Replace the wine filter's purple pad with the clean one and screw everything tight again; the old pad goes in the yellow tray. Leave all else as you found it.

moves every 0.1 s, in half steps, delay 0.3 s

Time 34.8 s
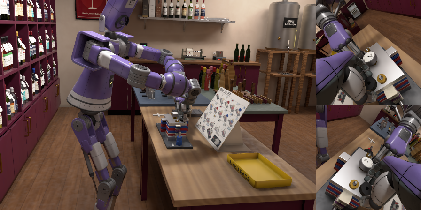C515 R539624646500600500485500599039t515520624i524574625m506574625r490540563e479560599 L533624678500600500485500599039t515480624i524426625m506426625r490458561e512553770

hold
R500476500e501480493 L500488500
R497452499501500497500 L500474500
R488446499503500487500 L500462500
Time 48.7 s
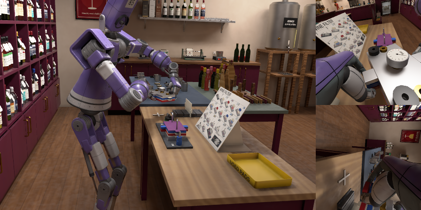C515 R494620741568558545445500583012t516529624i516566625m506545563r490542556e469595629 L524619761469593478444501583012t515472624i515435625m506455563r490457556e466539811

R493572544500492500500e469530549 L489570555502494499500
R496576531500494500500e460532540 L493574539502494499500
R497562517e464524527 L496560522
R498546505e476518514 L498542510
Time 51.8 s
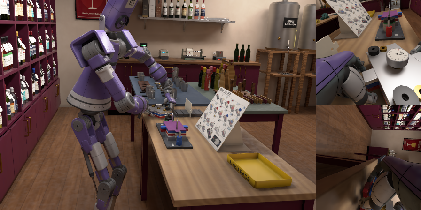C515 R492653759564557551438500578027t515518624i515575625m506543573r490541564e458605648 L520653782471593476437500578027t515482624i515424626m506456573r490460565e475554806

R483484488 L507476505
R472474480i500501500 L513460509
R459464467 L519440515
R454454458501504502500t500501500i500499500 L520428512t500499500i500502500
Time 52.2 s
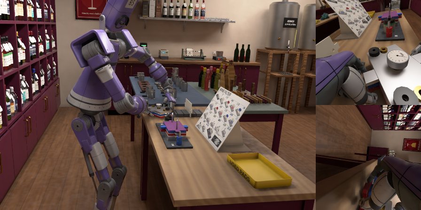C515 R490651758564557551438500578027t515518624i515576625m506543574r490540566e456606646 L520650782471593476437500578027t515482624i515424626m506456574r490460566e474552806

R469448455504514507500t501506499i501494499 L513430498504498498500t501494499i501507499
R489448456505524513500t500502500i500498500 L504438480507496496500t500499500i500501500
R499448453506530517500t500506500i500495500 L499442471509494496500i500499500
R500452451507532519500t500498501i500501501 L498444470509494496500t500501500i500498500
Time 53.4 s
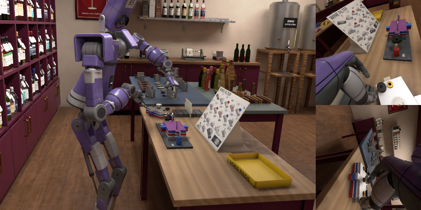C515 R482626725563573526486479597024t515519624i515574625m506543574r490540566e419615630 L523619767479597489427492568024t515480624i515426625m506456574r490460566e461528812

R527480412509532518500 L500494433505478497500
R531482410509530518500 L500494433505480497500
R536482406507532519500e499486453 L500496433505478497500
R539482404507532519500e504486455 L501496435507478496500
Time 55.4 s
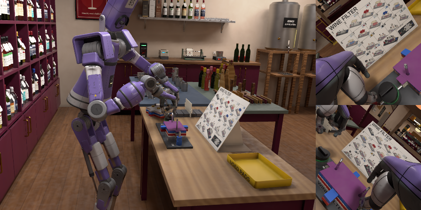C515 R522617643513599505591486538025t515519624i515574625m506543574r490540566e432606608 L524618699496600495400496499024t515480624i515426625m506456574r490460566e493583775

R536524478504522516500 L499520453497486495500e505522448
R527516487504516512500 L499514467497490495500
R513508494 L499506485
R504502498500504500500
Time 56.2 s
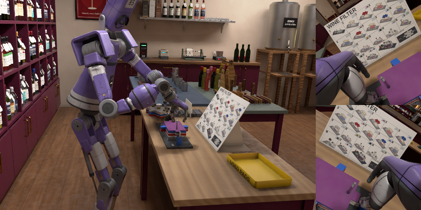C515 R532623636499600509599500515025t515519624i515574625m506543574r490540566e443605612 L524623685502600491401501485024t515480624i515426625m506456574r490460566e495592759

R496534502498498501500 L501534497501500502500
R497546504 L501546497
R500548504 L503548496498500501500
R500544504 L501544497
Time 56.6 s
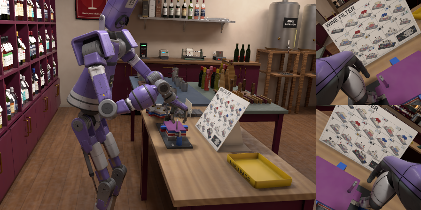C515 R532627637499600508599500515025t515519624i515574625m506543574r490540566e441606612 L524627685501600492401500485024t515480624i515426625m506456574r490460566e494593759

R499534503 L501534497
R499524503 L499524498
R499516503 L499516498
R500508500 L502508499
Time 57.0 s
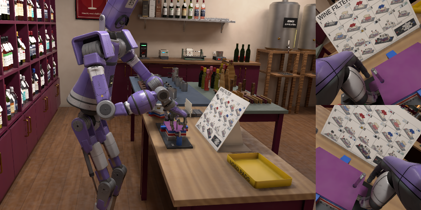C515 R532636637499600508599500516025t515519624i515574625m506543574r490540566e439607614 L525636684501600491401499485024t515480624i515426625m506456574r490460566e491595759

hold
L500500500
R500500500t500504500i500497500 Lt500497500i500503500
Rt500505500i500496500 Lt500496500i500504500
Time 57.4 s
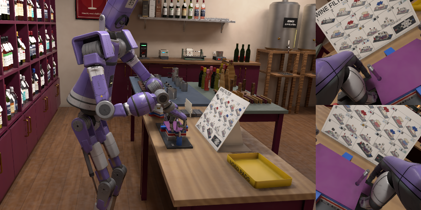C515 R532638637499600508599500516025t515519624i515574625m506543574r490540566e438608614 L525638683501600491401500485024t515480624i515426625m506456574r490460566e490596759

Li500504500
Rt500504500i500496500 Lt500497500i500504500
Rt500503500i500496500 Lt500497500i500504500
Rt500503500 Li500504500
Lt500497500
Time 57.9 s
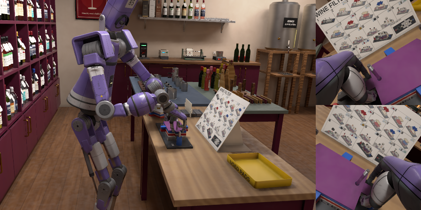C515 R532638637499600508599500516019t515524624i515571625m506543574r490540566e438608614 L525638684501600491401500485019t515477624i515429625m506456574r490460566e490596759

Rt500499500i500501500 Lt500499500
Rt500501500i500499500 Lt500502500i499500500
Rt500504499i500496499m500500498r500500499 Lt500501500
Rm500500497r500500497 Lt500497499i500504499m500500499r500500499
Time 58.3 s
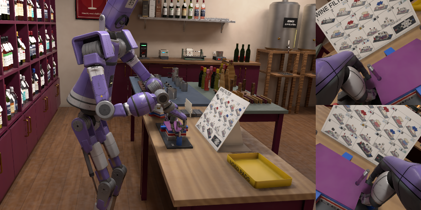C515 R532638637499600508599500516014t515527624i516567625m506543574r490540566e438608614 L525638683501600491401500485015t515475624i515433625m506456574r490460566e490596759

Rt500499500i500501500m500500501r500500501 Lt500496500m500500497r500500497
Rt500503500i500498500m500500501r500500501
Rm500500499r500500499 Lm500500497r500500497
Rm500500497r500500497 Lt500497500m500500497r500499498
Rt500504499i500496499m500500497 Lr500499498
Rm500500497r500501498 Lt500496499i500503499
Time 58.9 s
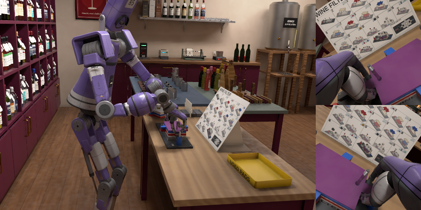C515 R532638637499600508599500516012t515528624i515567625m507543573r490540565e438608614 L525638683501600491401500485013t515473624i515435625m507456571r490460563e490596759

Rr500501498 Li500504500
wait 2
R500496500 L500496500
R500490500 L500492500t500498500i501503499
R500482500 L500482500i501502499m500500501r500500501e511492499
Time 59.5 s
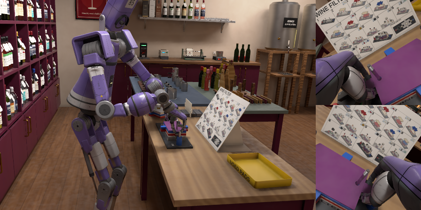C515 R532638637499600508599500516012t515528624i515566625m507544568r490541561e438608614 L525638683501600491401500485012t515473624i515435626m507456568r490459561e490596759

R500474500 L500472500t500499500
R500464500 L500462500m500500502r500500502
R500456500e513496500 L500456500t500496499i500503499r500500501
R500454500 L500454500i500504499m499500500
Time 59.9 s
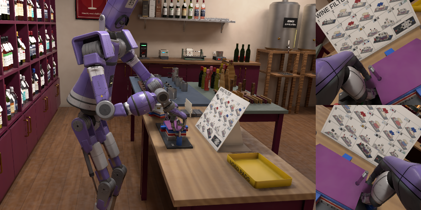C515 R532635638499600508599500515012t515528624i515566625m507544568r490541561e439607614 L525635683501600491401500485013t515473624i516435625m507456569r490459561e492594759

R500452500 L500454500m500500499r500500499
R500454500 L500454500
R500454500 L500454500m500500499r500500498
R500464500 L500464500
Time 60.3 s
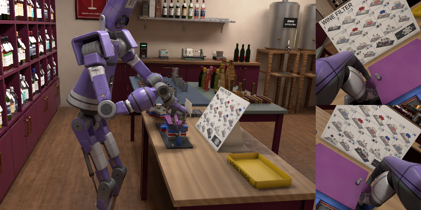C515 R532626638499600508599500516012t515528624i515566625m507544568r490541561e442606613 L525626684501600491401500485012t515473624i515435625m506456570r490459562e494593758

R500474500 L499476498
L500488500
L500496500
R500500500
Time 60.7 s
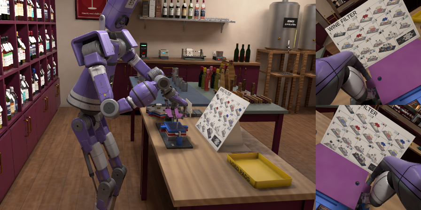C515 R532617637499600508599500515012t515528624i515566625m507544568r490541561e445604612 L524617684501600491401500485012t515473624i515435625m506456569r490459560e496591756

hold
hold
B501498501
B502495502
B504491503
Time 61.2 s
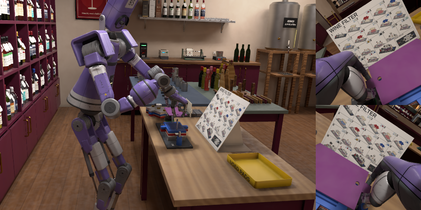C515 R532616638499600508599500516012t515528624i515566625m507544568r490541561e446604612 L524616683501600491401500485012t515473624i515435625m506456569r490459560e497591756

B505488504
B507484505
B508482506
B509479507
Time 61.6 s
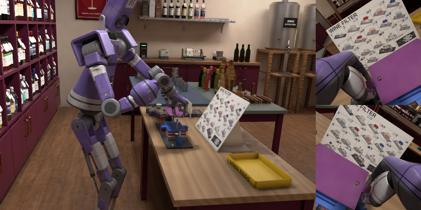C515 R532616636499600508599500516012t515528624i515566625m507544568r490541561e447604609 L525616682501600491401500484012t515473624i515435625m506456569r490459560e497591753

B511476508
B512473509
B513471510
B514469511
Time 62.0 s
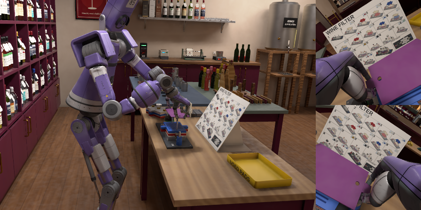C515 R534616630498600508598500518012t515528624i515566625m507544568r490541561e449604602 L526616676501600491402500483012t515473624i515435625m506456569r490459560e497591748

B515467511
B516465512
B516464512
B517463513
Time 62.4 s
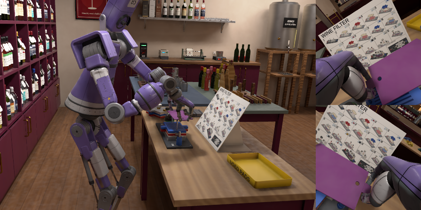C515 R539616619498600508598500521012t515528624i515566625m507544568r490541561e455604586 L529616664501600491402500479012t515473624i515435625m506456569r490459560e497591733

B517462513
B518460514
B518460514
B519459514
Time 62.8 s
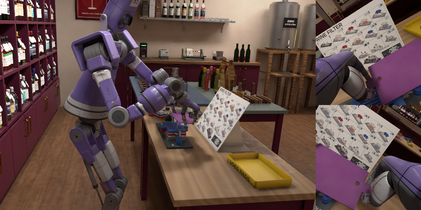C515 R544616606498600508597500525012t515528624i515566625m507544568r490541561e462604571 L533616651502600491403500476012t515473624i515435625m506456569r490459560e499591719

B519459514
B518460513
B517462513
B517463513
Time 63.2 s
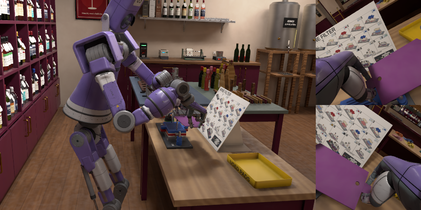C515 R550616594498600508596500528012t515528624i515566625m507544568r490541561e468604558 L537616639502600491404500472012t515473624i515435625m506456569r490459560e500591707

B516464512
B515466512
B515468511
B514469511
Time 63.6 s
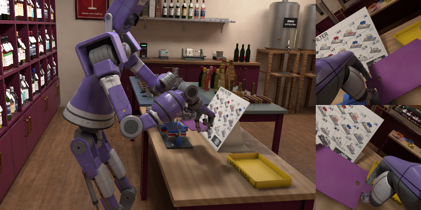C515 R558616580497600508595500532012t515528624i515566625m507544568r490541561e478604538 L543616624502600491405500468012t515473624i515435625m506456569r490459560e503591689

B513471510
B512474509
B510477508
B509479507
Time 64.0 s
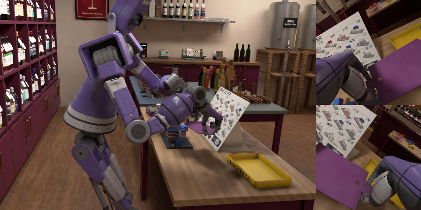C515 R564616569497600508594500535012t515528624i515566625m507544568r490541561e486604525 L547617613503600491406499465012t515473624i515435625m506456569r490459560e505591677

B508481506
B507485505
B505489504
B504492503
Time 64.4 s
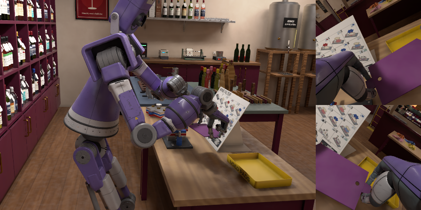C515 R568616563497600508593500537012t515528624i515566625m507544568r490541561e490604519 L550617606503600492407499463012t515473624i515435625m506456569r490459560e507591671

Rt499504499 B502495502
hold
hold
hold
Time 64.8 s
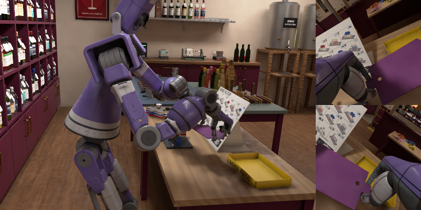C515 R570616559497600508592500539012t515528624i515566625m507544568r490541561e493604513 L553617602503600492408500462012t515473624i515435625m506456569r490459560e508591666

hold
hold
R504500498 L504500498
R518500491500502500500 L519502493
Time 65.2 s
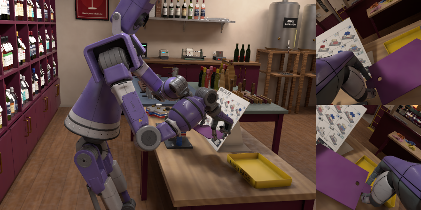C515 R570616559497600508592500539012t514528624i515566625m507544568r490541561e493604513 L553616602503600492408500462012t515473624i515435625m506456569r490459560e508591666

R538500481 L539502485501502497500
R557504471501504497500 L563504473501504497500
R569508463502506495500 L578506468501506497500
R572510461503508496500 L583510465500506496500
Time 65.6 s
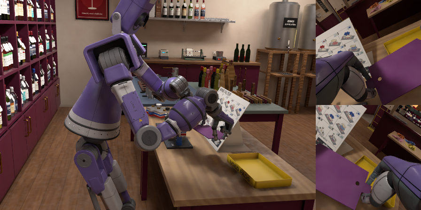C515 R572616558497600508592500538012t514528624i515566625m507544568r490541561e494604513 L554617601503600492408500462012t515473624i515435625m506456569r490459560e509591665

R572512461501508497500 L582514468500508496500e531484464
R571518462500506496500 L582518468502508495500e531482464
R569522463500508496500 L582522468502508495500e529484459
R567528464502508495500 L580530467500508496500e523488457
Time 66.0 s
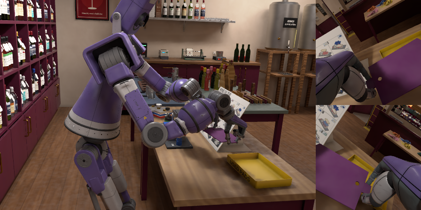C515 R587618550499600509594498534012t514528624i515566625m507544568r490541561e502599513 L571619594505600492406502466012t515473624i515435625m506456569r490459560e516588656

R565536465502510495500 L580536468500510496500
R559546466502510495500 L575544471502510495500
R551554472501508493500 L566552476501508493500
R542566477500506496500 L553566480499506494500
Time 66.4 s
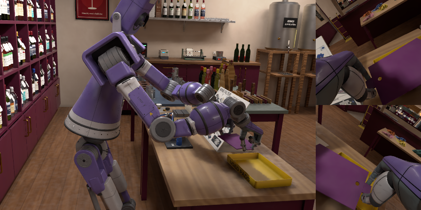C515 R600622543501600510595496530012t514528624i515566625m507544568r490541561e508595515 L586623588507600493405504471012t515473624i515435625m506456569r490459560e521586649

R533574481498506496500 L539576485500504496500
R521572489 L526574489501504497500
R514564493499502498500 L517564494
R509548496 L509550496499502498500
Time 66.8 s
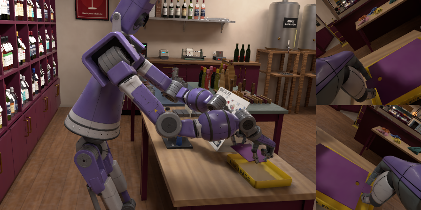C515 R613636537505599511597493523012t514528624i515566625m507544568r490541561e514590519 L602636582509599493403507477012t515473624i515435625m506456569r490459560e523585636

R505538497501502497500 L505540497
R501530497 L504530500
R502518499 L502520499
R502508499 L500510500
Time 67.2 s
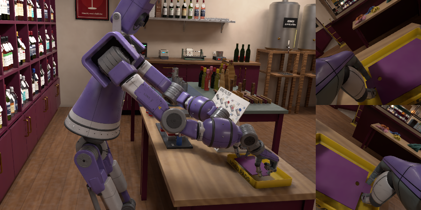C515 R615647535506599510597492522012t514528624i515566625m507544568r490541561e517588522 L605647581510599494403508478012t515473624i515435625m506456569r490459560e523586631

R500504500
hold
hold
Rt500502500i500498500 Lt500498500i500502500
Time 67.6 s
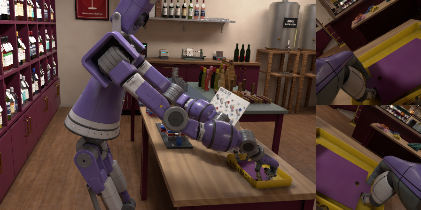C515 R616652535507599511597491521012t514528624i515566625m507544568r490541561e518587523 L606652581510599493403508479012t515473624i515435625m506456569r490459560e522587628

Rt501500500i500499500 Lt501500500i500501500
Rt500499500i500501500 Lt500501500i500499500
Rt500498500i500502500 Lt500502500i500498500
Rt500498500i500503500 Lt500502500i500497500
Rt500497500i500503500 Lt500503500i500497500
Rt500494500i500505500m500500502r500499502 Lt500505500i500494500m500500502r500500502
Rt500494500m500499503r500499504 Lr500501504
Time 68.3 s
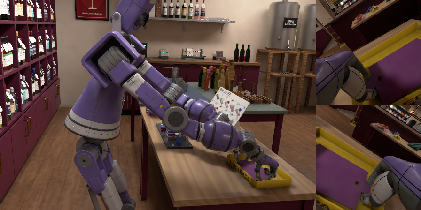C515 R616652535507599510597491521014t515527624i515567625m507544568r490541561e518587523 L606652581510599493403509478014t516474624i515434625m506456569r490459560e522587628

Ri500503500m500500505 Lm500500502r500501504
Rr500500503 Li500498500m500500504r500500503
Lr500500502
hold
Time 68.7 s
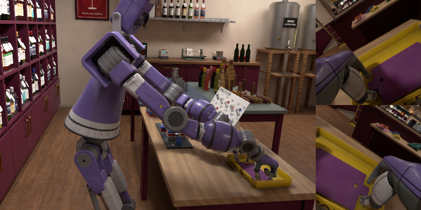C515 R616652535507599510597491521022t515521624i515573625m507543571r490540564e518587523 L606652581510599493403509478022t516479624i515427625m506457570r490460563e522587628

R500498500 L500498500
R500494500 L500494500
R499484498 L498484501e506494513
R498470496 L497470504
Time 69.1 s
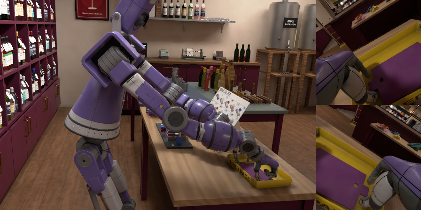C515 R616652535507599510597491521024t514520624i515574625m507543574r490540566e518587523 L606652581510599493403509478023t516480624i515426625m506457574r490460566e522587628

R496450496 L496450504
R495428494 L493428504
R494436492 L493434504
R498468496 L497468504
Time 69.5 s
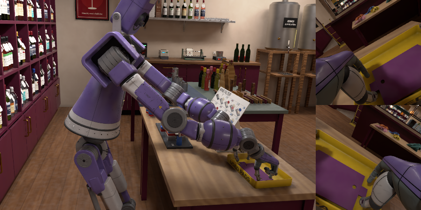C515 R616647535507599510597491521024t514520624i515574625m507543574r490540566e516589521 L605647581510599493403509478023t516480624i515426625m506457574r490460566e523586632

hold
hold
R500500500
Lt499502500i500498500m500500501
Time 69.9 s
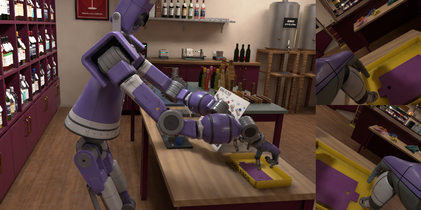C515 R615637534507599510597491521024t514520624i515574625m507543574r490540566e514590518 L604637582510599493403509479023t516480624i515426625m506457574r490460566e524585636

Lt499508501i501491502m499499512
Lt499519502i504482502m498487534
Lt500527499i505475499m499456547
Lt501524497i506479497m500443537
Li505487497m502452516
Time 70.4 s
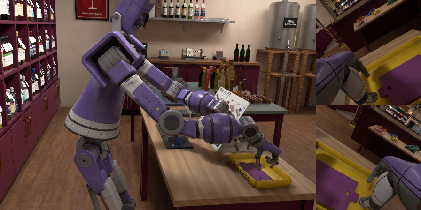C515 R615637534507599510597491521024t514520624i515574625m507543574r490540566e515590518 L604637582510599493403509478031t515485625i516420627m506457582r490460566e524585636

Lm502474502
hold
hold
hold
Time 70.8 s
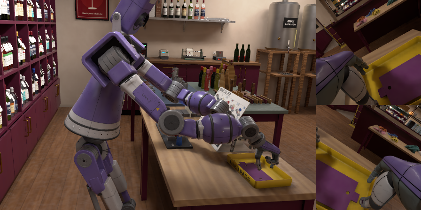C515 R615637534507599510597491521024t514520624i515574625m507543574r490540566e515590518 L604637582510599493403509478096t515510624i522396625m505403626r490460566e524585636

hold
R495486503500496500500t501498500i500502500 L480484501505500502500t499495501i500509501m500506500
R491470504498492501500 L459466503508498503500t499489501i500515501m500511500
R486456507498490501500i500502500 L441448507512496505500t500486501i500514501m500511500e500496531
R482448509498488501500t500499500 L428440514514496506500t500487500i500512500m500511500e503492532
